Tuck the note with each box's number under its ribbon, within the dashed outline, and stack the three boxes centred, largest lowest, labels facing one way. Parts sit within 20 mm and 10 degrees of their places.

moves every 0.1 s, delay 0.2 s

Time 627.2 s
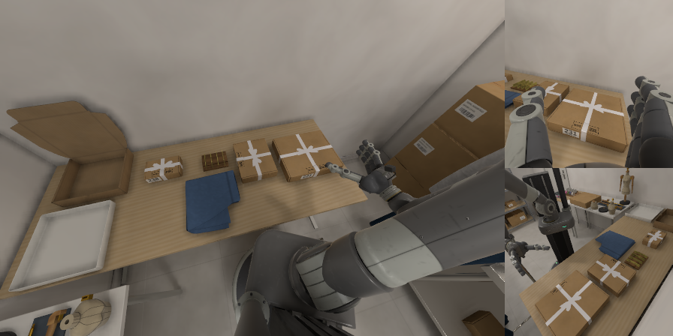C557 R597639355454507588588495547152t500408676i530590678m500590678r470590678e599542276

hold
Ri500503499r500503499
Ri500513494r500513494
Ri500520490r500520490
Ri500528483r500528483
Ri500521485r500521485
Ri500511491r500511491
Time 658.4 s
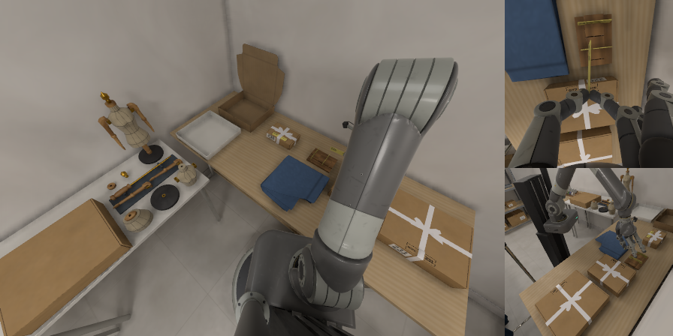C557 R616661376504599510578490561000t500489676i530608670m500510678r470596675e555539309

R495503485498530502500e483502505
R495504486498530502500
R496505485498530501500
R495507485498529501500
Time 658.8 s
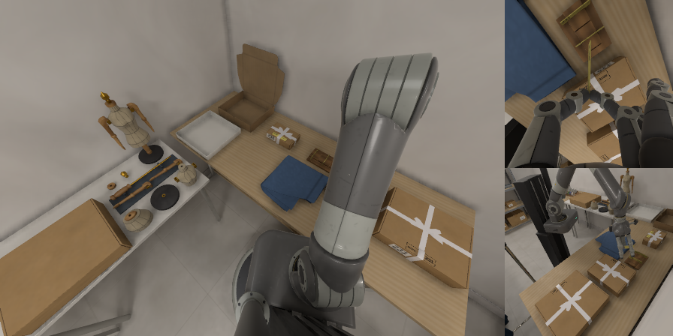C557 R614661369506600507598493519000t500489676i530608670m500510678r470596675e549539309

R494508486497529501500
R495509487497528500500
R496509488498525499500
R496509489498522499500
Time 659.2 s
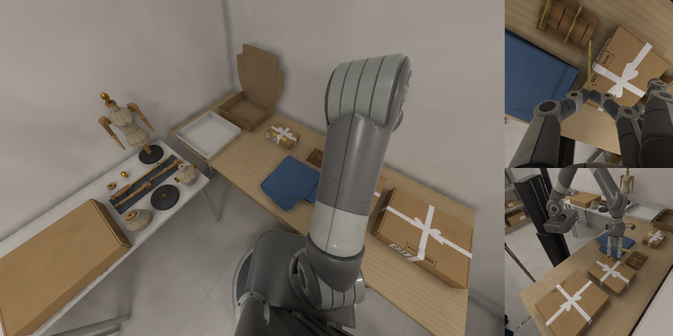C557 R612664362506600502596495473000t500489676i530608670m500510678r470596675e543541311

R497507492498517500500
R498505494498512500500
R499503496499507500500
R500502498500504500500
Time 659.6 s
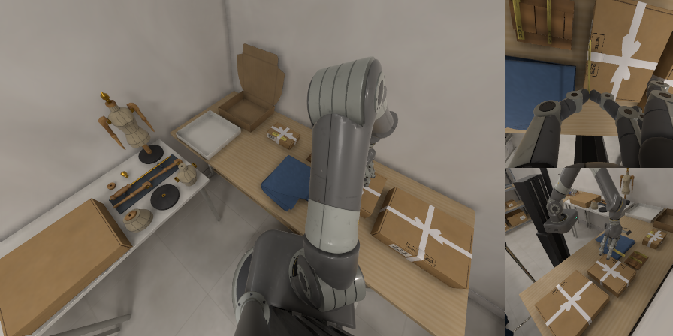C557 R610668358506600497582493443000t500489676i530608670m500510678r470596675e538544315

hold
hold
hold
hold
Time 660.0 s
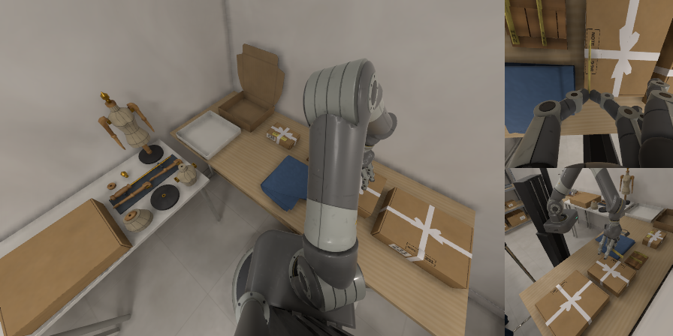C557 R610669357506600495577493436000t500489676i530608670m500510678r470596675e537545316

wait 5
R496509496
R492517492
R490519490
R491517490
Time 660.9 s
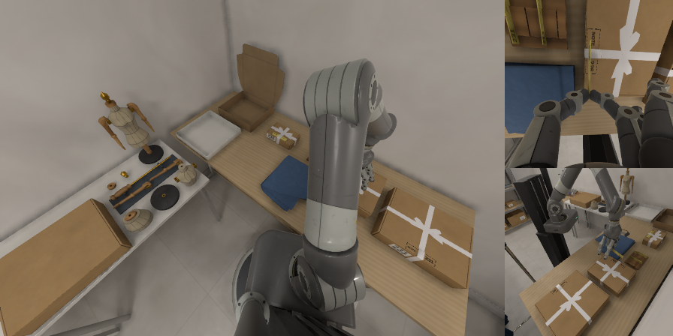C557 R609671356506600495577493437000t500489676i530608670m500510678r470596675e537545316

R492516491
R492515491
R493516491
R494517493
